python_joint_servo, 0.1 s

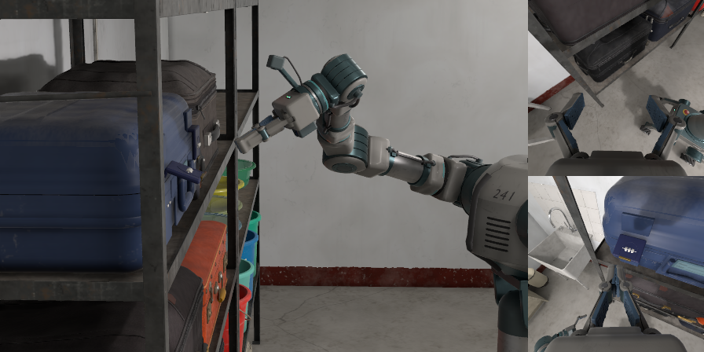R joints 106 -6 -59 67 -139 90 51, 614 120 1534, 86 15 -49, 18 -98 0, 0. L joints 6 48 -12 98 87 -54 123, 494 294 990, 47 -64 -61, -83 -55 -7, 96. Torso joints 531. Camera 871 1578 1779, -19 -96 -20, -98 20 0
right.servo_j([1.855, -0.102, -1.024, 1.169, -2.433, 1.569, 0.893])
right.gripper.move(0.000)
left.servo_j([0.106, 0.844, -0.206, 1.717, 1.516, -0.946, 2.151])
left.gripper.move(0.096)
torso.move(0.531)

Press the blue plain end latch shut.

right.servo_j([1.853, -0.104, -1.027, 1.152, -2.435, 1.556, 0.885])
right.gripper.move(0.001)
